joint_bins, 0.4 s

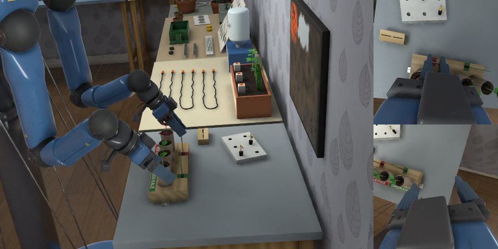R joints 36 -8 133 34 -103 -47, 420 -315 190, 56 26 -79, 42 -91 0, 94. L joints -38 -2 119 -19 -89 33, 458 16 133, 55 -1 -84, 0 -100 0, 20. Torso joints 711. Base. Camera 561 -1430 880, -5 89 -45, 100 1 -9

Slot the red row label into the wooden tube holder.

128 128 128 128 128 128 255 128 127 123 129 134 130 73 128 128 128 128
